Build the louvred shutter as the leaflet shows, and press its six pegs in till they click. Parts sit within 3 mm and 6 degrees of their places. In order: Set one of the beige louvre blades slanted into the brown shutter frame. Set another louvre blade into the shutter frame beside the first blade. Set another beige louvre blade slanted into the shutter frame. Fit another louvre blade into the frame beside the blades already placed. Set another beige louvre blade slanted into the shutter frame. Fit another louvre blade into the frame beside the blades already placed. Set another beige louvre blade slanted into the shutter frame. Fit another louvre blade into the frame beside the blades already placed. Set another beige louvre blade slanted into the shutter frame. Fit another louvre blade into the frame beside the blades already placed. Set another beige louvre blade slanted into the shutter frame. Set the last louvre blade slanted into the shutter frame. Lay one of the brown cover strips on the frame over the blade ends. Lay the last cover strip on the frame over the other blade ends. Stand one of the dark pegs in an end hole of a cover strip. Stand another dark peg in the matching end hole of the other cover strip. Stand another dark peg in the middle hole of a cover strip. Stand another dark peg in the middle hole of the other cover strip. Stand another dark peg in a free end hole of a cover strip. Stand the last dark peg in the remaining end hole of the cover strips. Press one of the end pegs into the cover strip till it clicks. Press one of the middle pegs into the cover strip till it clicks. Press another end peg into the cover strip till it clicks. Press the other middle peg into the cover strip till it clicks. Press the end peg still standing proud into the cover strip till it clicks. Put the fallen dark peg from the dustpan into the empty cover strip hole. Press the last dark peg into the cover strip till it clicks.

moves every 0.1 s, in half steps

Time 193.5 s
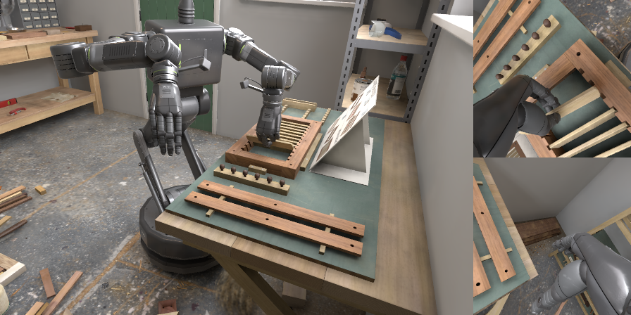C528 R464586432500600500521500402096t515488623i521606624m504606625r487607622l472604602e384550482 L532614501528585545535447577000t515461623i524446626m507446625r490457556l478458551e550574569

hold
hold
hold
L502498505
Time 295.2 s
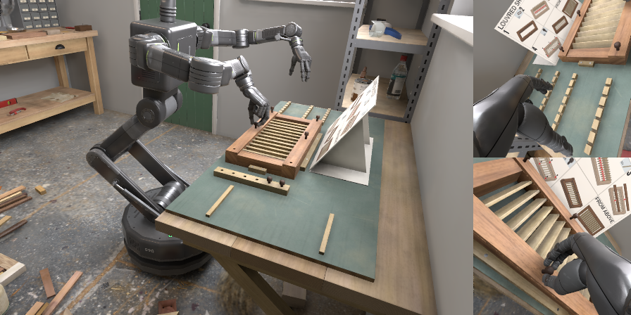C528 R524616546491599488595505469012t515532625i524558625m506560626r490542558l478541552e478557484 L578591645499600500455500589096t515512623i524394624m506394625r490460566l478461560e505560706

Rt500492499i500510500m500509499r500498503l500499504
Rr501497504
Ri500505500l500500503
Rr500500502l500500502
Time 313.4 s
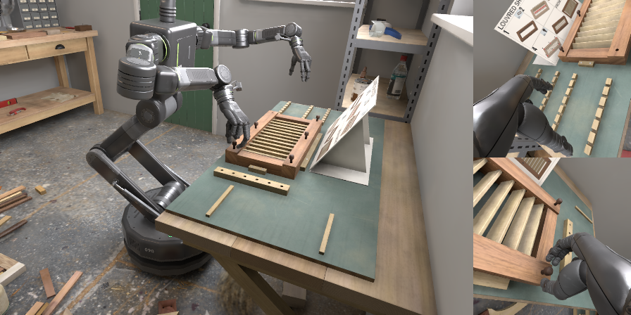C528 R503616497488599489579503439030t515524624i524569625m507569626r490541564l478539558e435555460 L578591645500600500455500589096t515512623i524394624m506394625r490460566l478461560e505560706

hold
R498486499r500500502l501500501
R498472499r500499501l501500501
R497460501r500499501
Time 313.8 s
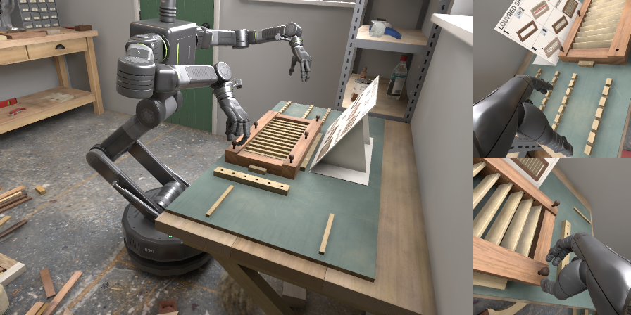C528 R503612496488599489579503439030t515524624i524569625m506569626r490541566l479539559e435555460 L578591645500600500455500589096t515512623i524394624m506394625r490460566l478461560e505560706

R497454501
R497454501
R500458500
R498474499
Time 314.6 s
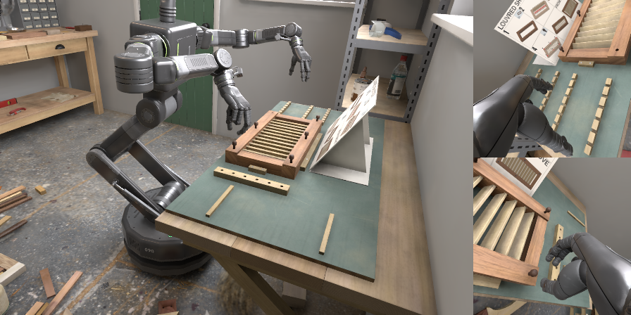C528 R503603497488599489579503439030t515524624i524569625m506569626r490540566l479539559e434552460 L578591645500600500455500589096t515512623i524394624m506394625r490460566l478461560e505560706

hold
R500476500502498501500
R503456499506496500500
R510452497513488498500
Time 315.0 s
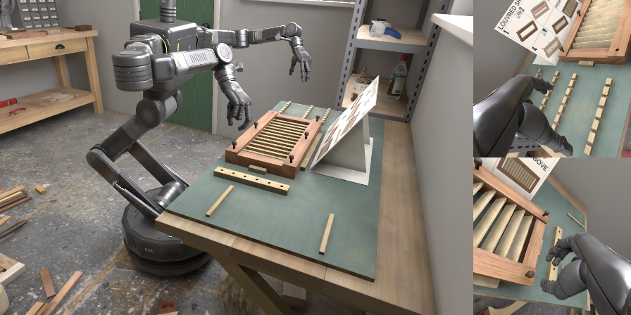C528 R504598497488599492580505441030t515524624i524569625m506569626r490540566l479539559e433550460 L578591645499600500455500589096t515512623i524394624m506394625r490460566l478461560e505560706

R517462495522480499500
R519472494526476498500
R522480493527474497500
R522484493527474495500
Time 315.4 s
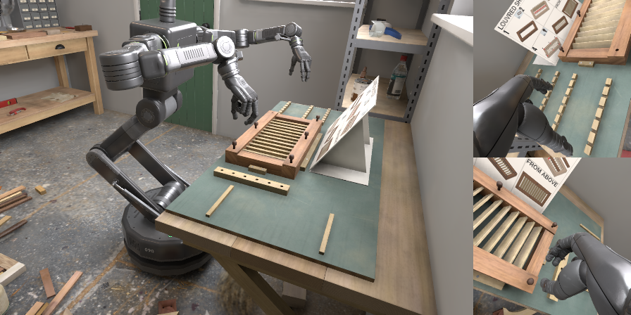C528 R508593496489599506588512455030t515524624i524569625m506569626r490540566l479539559e426550459 L578591645500600500455500589096t515512623i524394624m506394625r490460566l478461560e505560706

R522484493527474497500
R521486495527476497500
R521486495527476497500
R522486493527474497500
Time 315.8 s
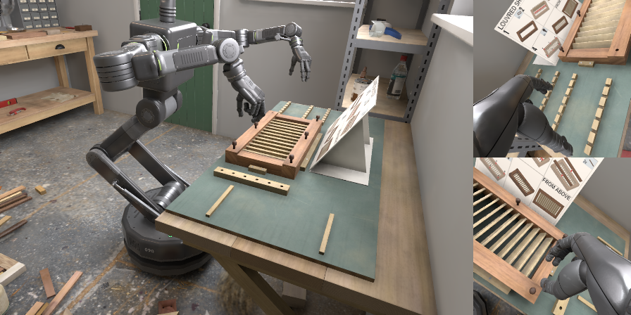C528 R513590495488596525596517477030t515524624i524569625m506569626r490540566l479539559e423551459 L578591645500600500455500589096t515512623i524394624m506394625r490460566l478461560e505560706

R522486493527474497500e506496500
R523486495527476497500
R523486495527476497500
R520488496525478496500
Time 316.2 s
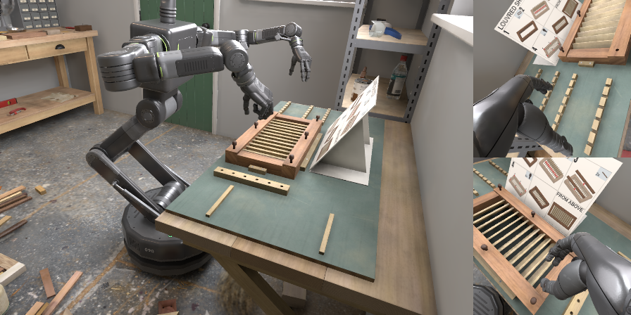C528 R518588495485590540598518498030t515524624i524569625m506569626r490540566l479539559e425550459 L578591645500600500455500589096t515512623i524394624m506394625r490460566l478461560e505561706

R516490497520482496500
R509492499511488498500
hold
hold
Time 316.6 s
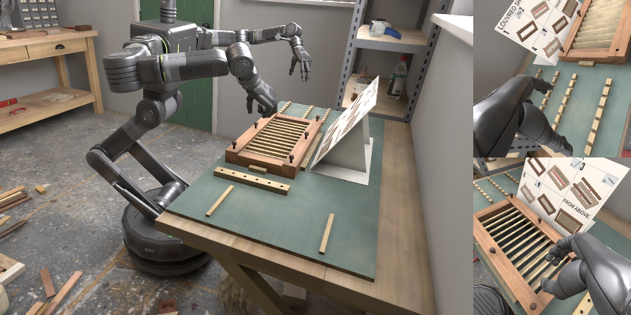C528 R520587495483587546598516506030t515524624i524569625m506569626r490540566l479539559e428551459 L578591645500600500455500589096t515512623i524394624m506394625r490460566l478461560e505560706

hold
hold
Ri500501500
Rt515506500i501511501m500505501r500500501
Rt539524493i502536497m500521505r500500517l500498505
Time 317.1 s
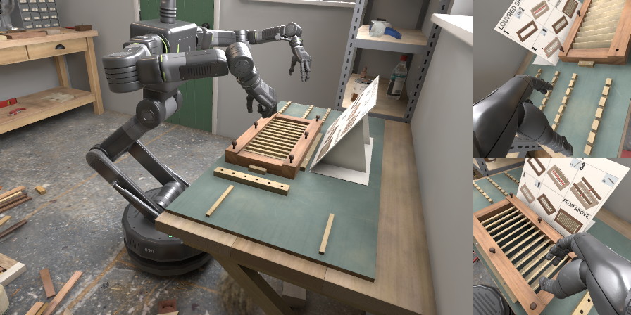C528 R520587494483587545598516506032t524527625i525576626m506572626r490540567l479539559e428551459 L578591645500600500455500589096t515512623i524394624m506394625r490460566l478461560e505561706

Rt550544478i502558484m500550499r496527548l497506529
Rt536558462i501556476m499565485r492578546l487541544
Rt503559456i500535478m498558474r493598515l479578523
Ri500516486r496576484l482572498
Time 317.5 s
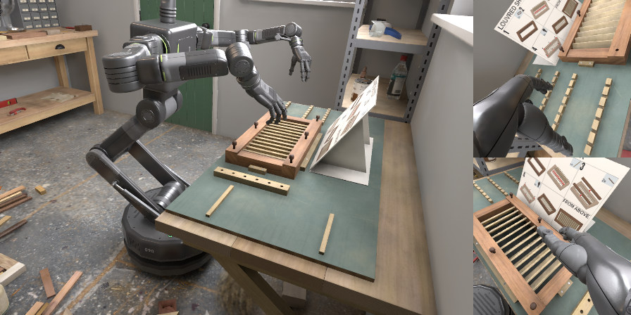C528 R520587495483587545598516506032t568594581i526638603m505645611r482625614l461596603e428551459 L578591645500600500455500589096t515512623i524394624m506394625r490460566l478461560e505561706

Rt489515490i500503497m499508493r500525487l496543482
Rt499498503i497493507m500490508r501503497l501509493
Rt497486510i491462525m499452520r501479512l502497503
Rt488473512i491430526m500411500r504431510l506461515
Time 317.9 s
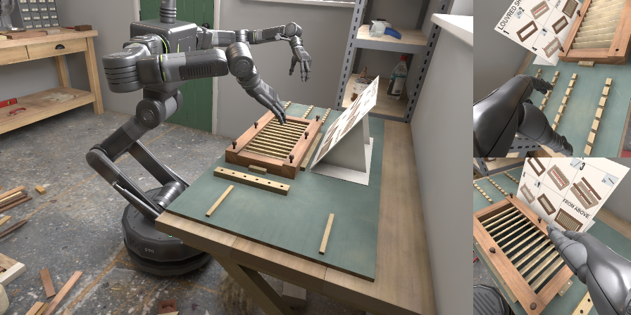C528 R520587495483587545598516506009t557593584i520618618m504617624r483625612l461614593e428551459 L578591645500600500455500589096t515512623i524394624m506394625r490460566l478461560e505561706

Rt475461506i495421514m502413466r506408476l514428496
Rt468459495i499448501m503447452r506430451l516431467
Rt476469492r503472454l504461458
Ri500494499l505491475
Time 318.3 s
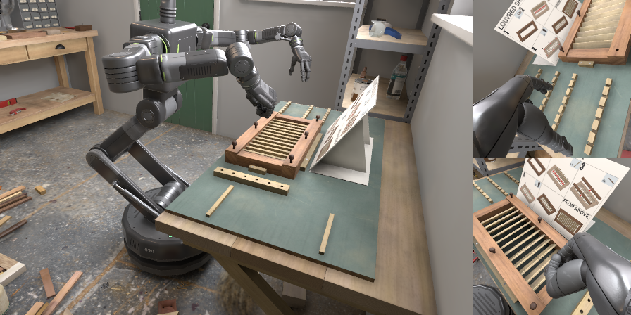C528 R520587494483587545598516506000t527547583i517551626m506544579r490540570l476538565e428551459 L578591645500600500455500589096t515512623i524394624m506394625r490460566l478461560e505561706

Ri500498499m500499494r500500493l504500494
R496500501t497499499i500497499l502501496
R487512502493502495500t498499499
R475526504484504492500t499499499i500498500
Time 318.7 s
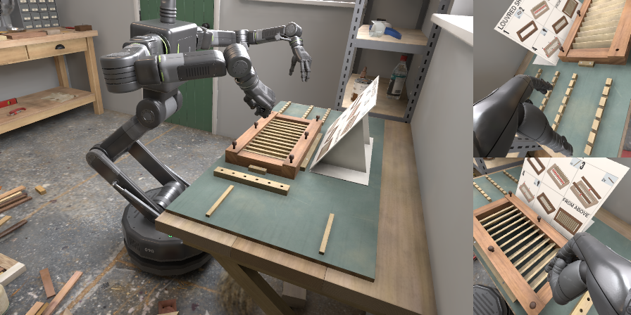C528 R519589494485589543599515505000t521545581i517549625m506543574r490540566l478539560e426551459 L578591645499600500455500589096t515512623i524394624m506394625r490460566l478461560e505560706

R466532505481506489500i500499500
R465532505481506489500
R466532505481504489500
R468534506479504488500
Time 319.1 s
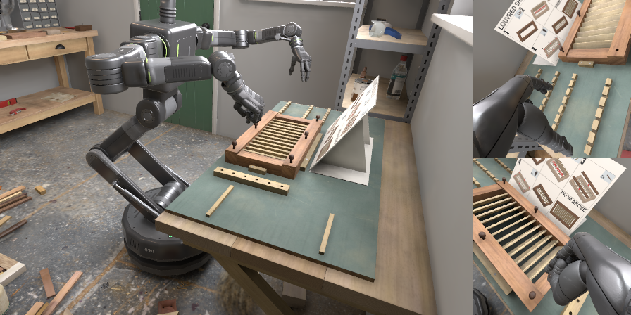C528 R512596495493595529600507500000t521544580i517548624m506543574r490540566l478539559e417553458 L578591645500600500455500589096t515512623i524394624m506394625r490460566l478461560e505560706

R468534506479504486500
R466534505481504487500
R466534505481506489500
R466534505479506488500
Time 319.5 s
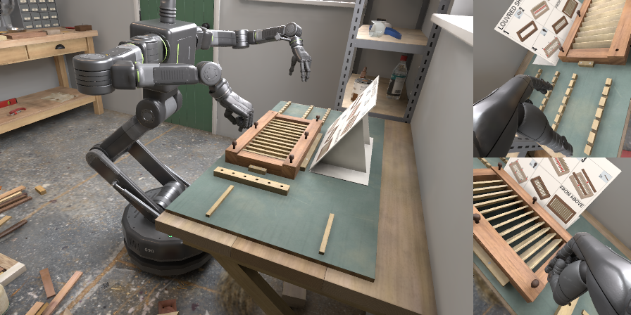C528 R506604495503599515600498495000t521544580i517548624m506543574r490540566l478539559e408554459 L578591645500600500455500589096t515512623i524394624m506394625r490460566l478461560e505561706

R468534506481504489500
R473530505482504490500
R484518503489502494500
R493506502
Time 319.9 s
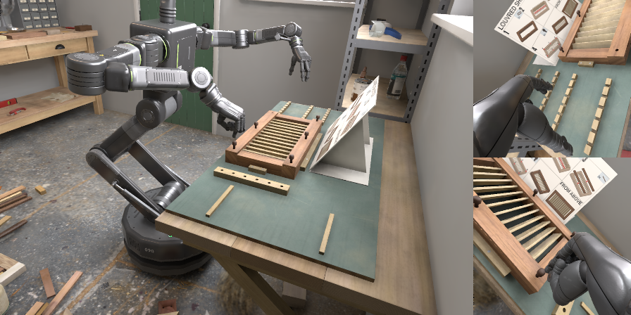C528 R502609496509599505599492494000t521544580i517548624m506543574r490540566l478539559e403554460 L577591645500600500455500589096t515512623i524394624m506394625r490460566l478461560e505561706

hold
hold
R500512500
R500524500498500499500
R500530500
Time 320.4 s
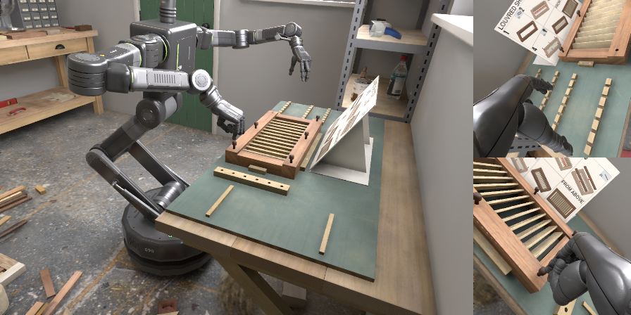C528 R502612496509600505599492494000t521544580i517548624m506543574r490540566l478539559e404554460 L577591645500600500455500589096t515512623i524394624m506394625r490460566l478461560e505561706

R498526499
R496526499
R498526499
R496530499i500503501
